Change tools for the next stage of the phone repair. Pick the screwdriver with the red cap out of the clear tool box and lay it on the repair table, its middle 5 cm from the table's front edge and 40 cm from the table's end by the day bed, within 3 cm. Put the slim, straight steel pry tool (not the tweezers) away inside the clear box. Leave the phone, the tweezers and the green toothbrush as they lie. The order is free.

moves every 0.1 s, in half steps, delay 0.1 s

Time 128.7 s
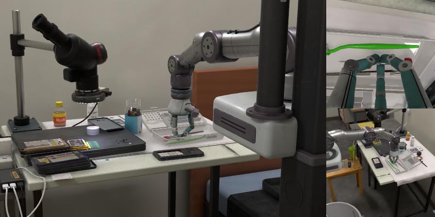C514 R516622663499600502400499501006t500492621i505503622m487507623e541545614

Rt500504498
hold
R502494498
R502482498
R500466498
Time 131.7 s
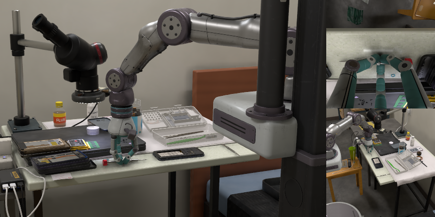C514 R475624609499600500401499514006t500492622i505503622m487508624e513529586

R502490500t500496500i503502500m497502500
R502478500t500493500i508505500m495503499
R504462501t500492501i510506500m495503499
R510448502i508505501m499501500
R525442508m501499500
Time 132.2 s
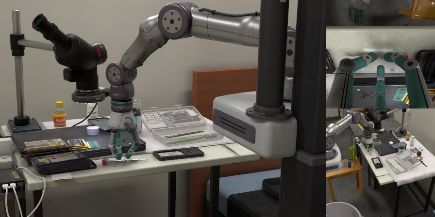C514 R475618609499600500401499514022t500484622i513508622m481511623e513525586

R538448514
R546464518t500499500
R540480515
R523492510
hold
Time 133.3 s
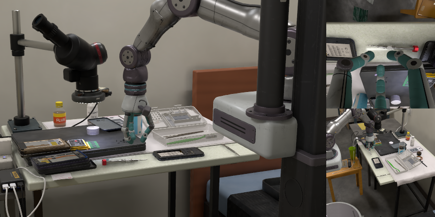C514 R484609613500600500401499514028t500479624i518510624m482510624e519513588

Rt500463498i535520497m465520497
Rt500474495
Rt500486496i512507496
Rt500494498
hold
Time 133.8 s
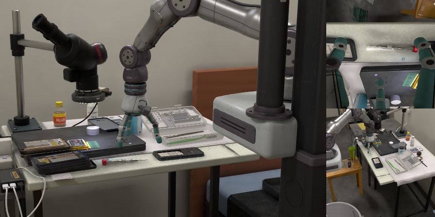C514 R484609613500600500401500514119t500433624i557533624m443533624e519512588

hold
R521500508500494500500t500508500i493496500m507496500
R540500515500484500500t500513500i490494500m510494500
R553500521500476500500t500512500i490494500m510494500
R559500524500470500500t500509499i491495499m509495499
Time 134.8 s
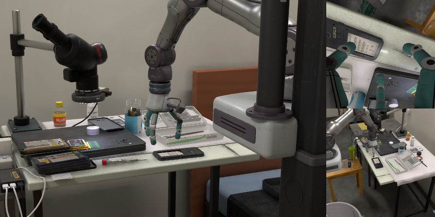C514 R502609620500600501402500479080t500450623i539522623m461522623e527507595

R548500518500464500500t500508497i490494490m510494490
R546500518500464500500t500509495i490494493m510494493
R546500518498464500500t500508493i491495497m509495497
R544500517498464500500t500512490i492495499
R544500517500466500500t500511493i495497500m505497500
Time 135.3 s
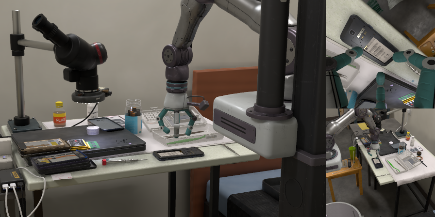C514 R513610625500600500414500449047t500462619i523513612m477513611e534505600

R544500517500466500500t500509495i495497500m504497500
R546500518500464500500t500506499
R546500518500464500500t500505500i498499500
R546500518500464500500t500505500
R548500518500464500500t500504499i498499499m501499499
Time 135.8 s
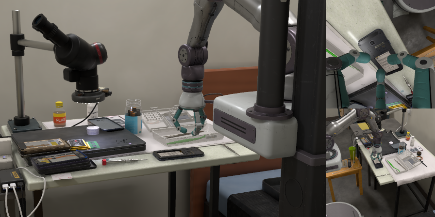C514 R525610630500600500435500424028t500476612i516509611m483510611e541504604

R550500518500464500500t500504498i495497497m504498497
R553500521500464500500t500501499i499499499m502499499
R555500523500464500500t500502499i497498498m504498498
R561502524500464500500t500501501i503502501m498501502
R567504525500468500500
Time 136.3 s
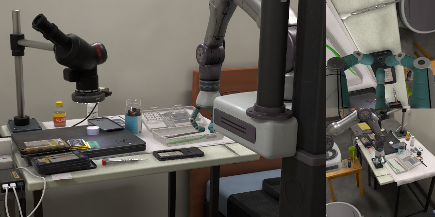C514 R538610636500600500462500407021t500480610i514508610m486508609e549504609

R565506525500478500500
R555508523500488500500
R540516517500494500500
R525520508
R512514504
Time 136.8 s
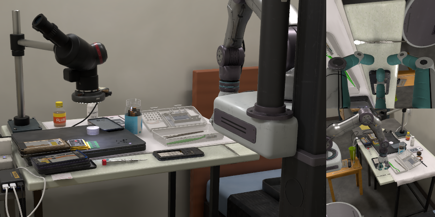C514 R552613642500600500480500402024t500481611i516509611m484509611e559506614

R506504501
hold
hold
R506514499
R510530500
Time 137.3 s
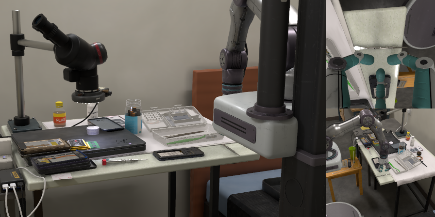C514 R554615642500600500480500402024t500481611i516509611m484509611e560507614

R512542500
R508544499
R506536499
R504526499
R502514498
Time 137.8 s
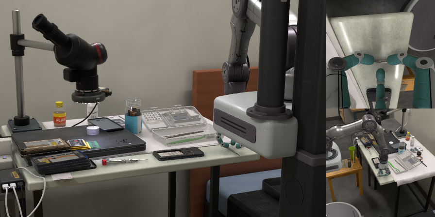C514 R556625642500600500480500402024t500481611i516509611m484509611e561515618

hold
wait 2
R502500500
R502504500
R502506500502500500500
R502508500
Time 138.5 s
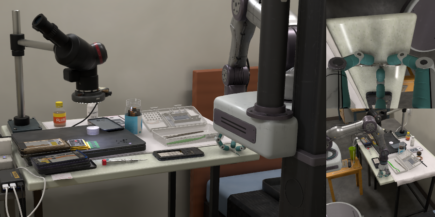C514 R556626642500600500480500402024t500481611i516509611m484509611e560517618

R502510500
R502498498
Ri500500501
hold
hold
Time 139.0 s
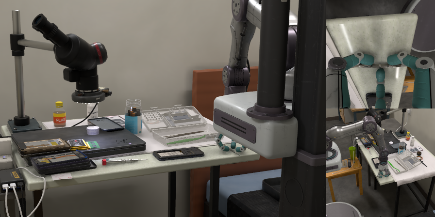C514 R556627642500600501480501402024t500481611i516509611m484509611e561517618

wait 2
Rt500505500i496497500m504497500
hold
Rt500505500i496497500m504497500
Rt500504500i495497500m504497500
Rt500503500m504497500
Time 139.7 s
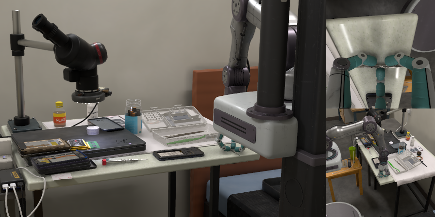C514 R556627642500600501480501402015t500486611i512507611m488507611e561518619

Rt500504500i496497500m504497500
Rt500504500i495497500m505497500
Rt500504500m501500500
Rt500505500i495497499
R500502500t500505500i495497499
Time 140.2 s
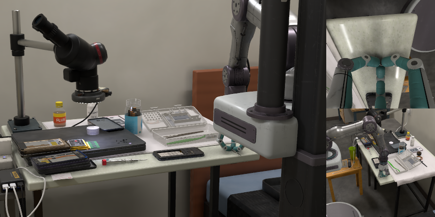C514 R556627642500600501480501402005t500492611i507504612m491505612e561517618

Rt500502500i499499499m502499499
Rt500501498i497498497m505497497
Rt500502497i495497496m507496496
Ri495497496
Rt500503498i494497496m507496496
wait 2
R502490500
R502476500
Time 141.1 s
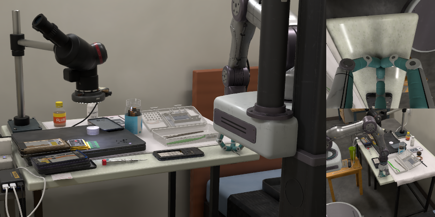C514 R556627642500600501480501402002t500494611i506503611m491505611e560518618

R502460500500502500500
R500448500500506500500
R495446503502518500500
R488452510502530500500
R481466515502536500500
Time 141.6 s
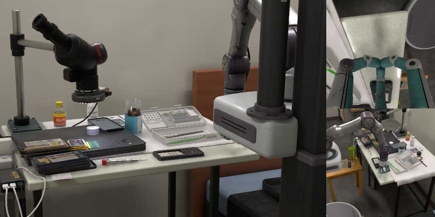C514 R555617643500600501474501403002t500493611i506503612m491505612e561509616

R474478520502536502500
R474490522502536502500
R474496520502536502500
R477500518504536503500
R477500518504536503500
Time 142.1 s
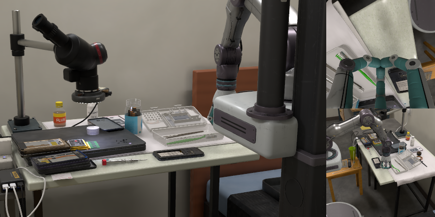C514 R549612648499600503444502417002t500493611i506503612m491505612e558508614

R477500518502536502500
R477498518502536502500
R479498519504536503500
R479498519503536505500
R479500519503536505500
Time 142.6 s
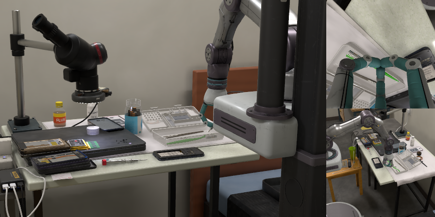C514 R542612653498600505421502439002t500493611i506503612m491505612e554511615

R477500518501536504500
R477498518501536504500
R476498520501536504500
R474498522501534504500
R472500524501534504500
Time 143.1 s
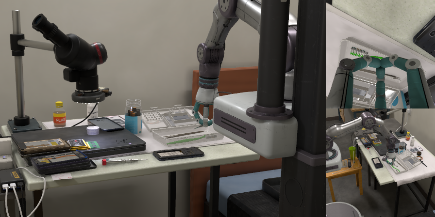C514 R536612659497600507405500468002t500493611i506503612m491505611e551515615

R467500525503536505500
R465502529503534505500
R460516534501524504500
R460536534500512502500
R474550522
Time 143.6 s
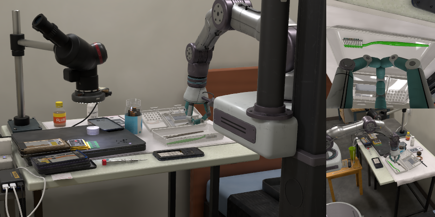C514 R527613666496599509400497497002t500493611i506503612m491505611e547525616

R490552509
R500542502
R502528500
R502512498
hold
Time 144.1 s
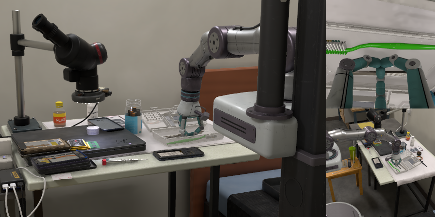C514 R523625669496600509400496498002t500493611i506503612m491505611e546542617

hold
hold
R502500500
hold
R502498498i496498496m506497496
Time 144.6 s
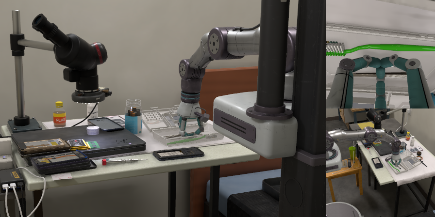C514 R523625669496599509400496498002t500493611i506503612m491505611e546543617

Rt500499499i500500498m503498498
R502494500t500495499i504502499m499501499
R502486500t500493500i506503500m498501500
R502472498t500494500i506503500m497501500
R502454498
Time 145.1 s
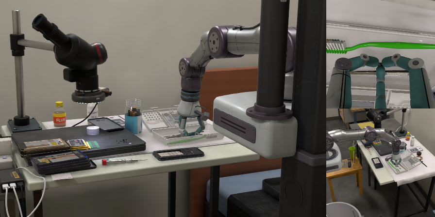C514 R523624669496599509400496498010t500488611i509505611m490506611e546542617

R502438498t500499500i501501500
R502428498
R502440498
R502468498
hold
